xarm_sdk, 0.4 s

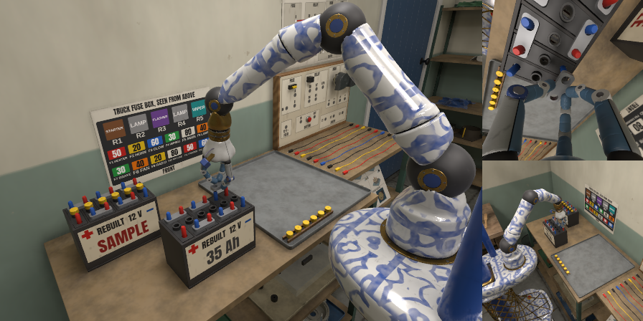R 553 189 210, 11 1 -99, 99 2 11, 15, tips 0 -21 147, 6 11 143, -7 11 143. Base. Camera -104 615 666, 71 -55 -45, -63 -77 -4
arm.set_servo_cartesian([553.0, 189.0, 210.4, 173.4, -0.5, 91.0])
arm.set_gripper_position(92)
arm.move_thumb(0.0, -21.4, 146.5)
arm.move_index(5.9, 11.0, 142.7)
arm.move_middle(-7.2, 10.9, 142.7)
base.move(0.0, 0.0, 0.0)

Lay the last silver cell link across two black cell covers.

arm.set_servo_cartesian([553.6, 188.6, 199.5, 173.4, -0.5, 91.0])
arm.set_gripper_position(4)
arm.move_thumb(0.0, -5.3, 139.4)
arm.move_index(-1.2, -1.5, 135.3)
arm.move_middle(-0.1, -0.3, 136.4)
base.move(0.0, 0.1, 0.0)
